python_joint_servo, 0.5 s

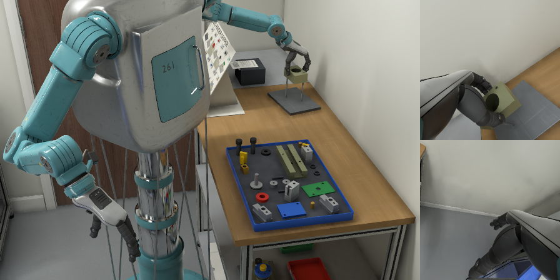R joints -22 29 46 124 53 -83 -15, 287 -482 1093, 0 0 -100, 100 0 0, 96, tips 15 -12 123, 21 106 124, 4 106 125. L joints -49 48 46 75 55 -37 17, 138 754 991, -3 1 -100, -59 -81 1, 52, tips 16 -11 125, 23 -78 125, 6 -78 125. Torso joints 514. Base. Camera 949 -1106 1888, -47 71 -52, 84 55 -1
right.servo_j([-0.390, 0.504, 0.800, 2.156, 0.921, -1.446, -0.262])
right.gripper.move(0.096)
right.move_thumb(0.015, -0.012, 0.123)
right.move_index(0.021, 0.106, 0.124)
right.move_middle(0.004, 0.106, 0.125)
left.servo_j([-0.862, 0.837, 0.800, 1.316, 0.968, -0.651, 0.305])
left.gripper.move(0.052)
left.move_thumb(0.016, -0.011, 0.125)
left.move_index(0.023, -0.078, 0.125)
left.move_middle(0.006, -0.078, 0.125)
torso.move(0.514)
base.move(0.000, 0.000, 0.000)

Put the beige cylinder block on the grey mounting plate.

right.servo_j([-0.390, 0.504, 0.800, 2.155, 0.922, -1.445, -0.263])
left.servo_j([-0.838, 0.844, 0.772, 1.287, 0.972, -0.643, 0.295])
left.gripper.move(0.037)
left.move_thumb(0.016, -0.039, 0.120)
left.move_index(0.023, -0.065, 0.123)
left.move_middle(0.006, -0.063, 0.121)
